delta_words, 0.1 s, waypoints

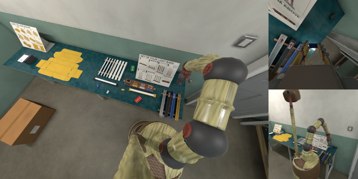R 489 833 444, 25 97 1, 89 -23 39, 34. Base. Head 31 66. Camera 1723, 0 92 40, 100 0 0

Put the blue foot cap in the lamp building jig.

R left 54 up 3 near 4 tipaway 6 cw 9 tipright 2 close 9 B500500500
